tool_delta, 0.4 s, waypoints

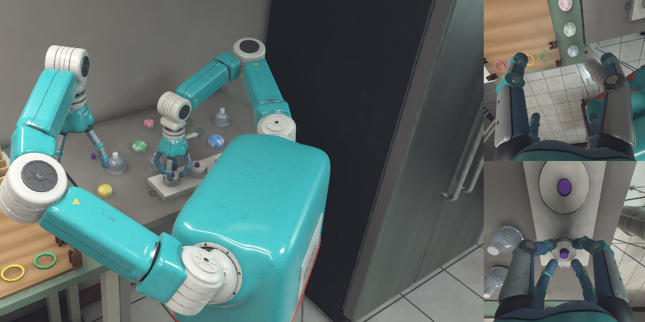R -106 970 1323, 0 100 0, -13 0 -99, 35, tips 0 -24 123, 24 0 124, 0 24 123, -24 0 123. L -292 722 1021, 0 100 0, 33 0 94, 126, tips 0 73 123, 73 0 123, 0 -73 123, -73 0 123. Base. Camera 1023, 5 57 82, 100 -10 0

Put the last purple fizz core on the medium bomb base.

R499500490500500500501t500500500i500500500m500500500r500500500 B500500500
